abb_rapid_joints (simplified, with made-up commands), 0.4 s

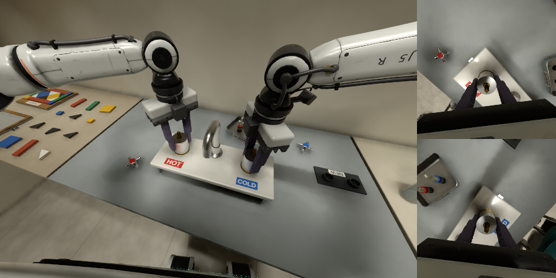R joints 122 28 -116 111 -66 72 148, 395 -99 99, 0 0 -100, -97 -25 0, 49. L joints 101 33 -93 101 100 -92 -69, 446 125 106, 1 0 -100, 69 -73 1, 48. Torso joints 273. Base. Camera 146 7 443, 69 6 -72, 9 -100 0
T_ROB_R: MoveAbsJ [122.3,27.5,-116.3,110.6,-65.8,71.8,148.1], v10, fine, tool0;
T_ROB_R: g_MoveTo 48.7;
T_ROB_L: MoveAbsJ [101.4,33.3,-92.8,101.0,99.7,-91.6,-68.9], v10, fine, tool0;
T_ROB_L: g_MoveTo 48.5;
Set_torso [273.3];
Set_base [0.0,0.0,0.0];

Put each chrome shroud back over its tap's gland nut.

T_ROB_R: MoveAbsJ [122.4,27.8,-116.4,111.1,-65.9,71.7,148.3], v20, fine, tool0;
T_ROB_R: g_MoveTo 38.9;
T_ROB_L: MoveAbsJ [101.1,33.4,-92.9,101.2,99.7,-91.5,-68.9], v30, fine, tool0;
T_ROB_L: g_MoveTo 35.1;
Set_torso [270.9];
Set_base [-0.1,-0.1,0.0];
